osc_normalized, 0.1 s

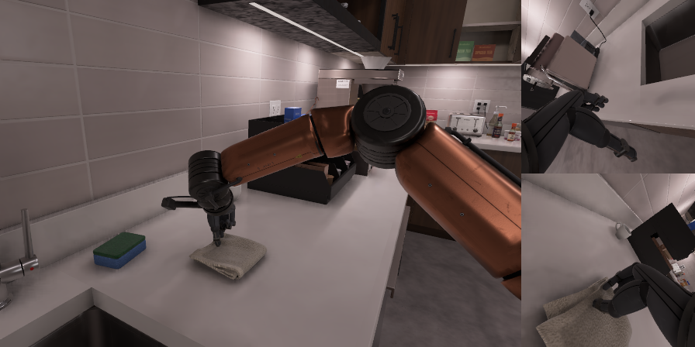R 320 -689 35, -3 -5 -100, -40 -91 6, 11, tips 13 23 105, 13 56 105, 6 37 61, -8 34 55. L 537 51 121, 0 0 -100, -100 0 0, 81, tips 13 10 103, 18 -89 104, 3 -89 105, -11 -90 102. Camera 417 -61 372, -28 -92 -28, -96 28 3

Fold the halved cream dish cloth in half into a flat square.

[0.000, 0.000, 0.000, 0.000, 0.000, 0.000, 0.75, -0.001, 0.007, 0.000, 0.000, 0.000, 0.000, 0.000, 0.000, 0.008, 0.000, 0.000, 0.000, 0.000, 0.000, 0.000, 0.000, 0.000, 0.000, -1.00, 0.000, 0.000, 0.000, 0.000, 0.000, 0.000, 0.000, 0.000, 0.000, 0.000, 0.000, 0.000]
